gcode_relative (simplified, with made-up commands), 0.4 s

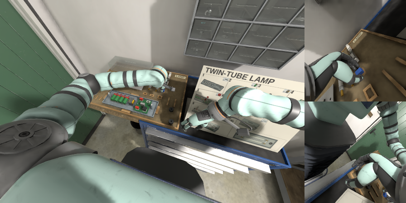R 283 -79 1059, 1 0 -100, -34 94 0, 37, tips 13 15 104, 20 64 106, 5 64 105. L 505 98 1011, 0 0 -100, -100 1 0, 22, tips 13 -23 104, 20 -58 105, 6 -57 105. Base. Head 18 52. Camera 82 23 1473, 56 19 -81, 31 -95 -1

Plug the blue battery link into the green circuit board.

T2 G91 G1 X0.6 Y-0.4 Z-3.4 A0.0 B0.0 C0.0 S11.6
T2 M100 (thumb) 1.3 -9.1 -2.9
T2 M100 (index) 0.0 5.3 -1.7
T2 M100 (middle) -0.2 5.1 -1.9
